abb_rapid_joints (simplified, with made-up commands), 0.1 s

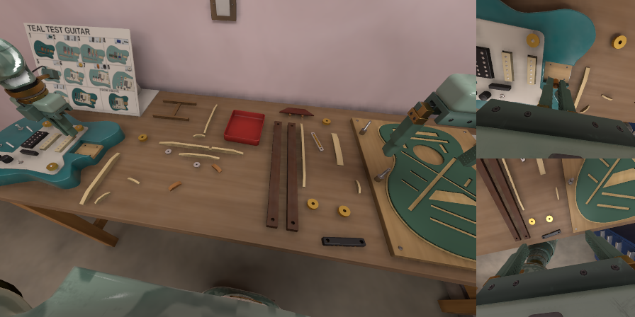R joints 116 61 -88 120 -117 126 -163, 393 -265 1120, 0 0 -100, 0 -100 0, 110. L joints 98 76 -97 73 123 -101 26, 456 580 970, 1 0 -100, -5 -100 0, 11. Torso joints 329. Base. Head 10 52. Camera 143 13 1358, 61 11 -79, 17 -98 0
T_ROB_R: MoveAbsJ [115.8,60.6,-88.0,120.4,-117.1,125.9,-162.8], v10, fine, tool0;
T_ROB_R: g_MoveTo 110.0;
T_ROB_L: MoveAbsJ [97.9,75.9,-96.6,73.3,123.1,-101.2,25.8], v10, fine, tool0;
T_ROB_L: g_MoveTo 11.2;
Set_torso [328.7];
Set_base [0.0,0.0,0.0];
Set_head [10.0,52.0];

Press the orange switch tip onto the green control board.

T_ROB_R: MoveAbsJ [115.8,60.5,-88.0,120.3,-117.1,125.9,-162.8], v300, fine, tool0;
T_ROB_L: MoveAbsJ [97.9,75.8,-96.6,73.1,123.1,-101.1,25.7], v300, fine, tool0;
T_ROB_L: g_MoveTo 0.2;
Set_base [-24.6,32.8,0.1];
Set_head [9.9,52.0];
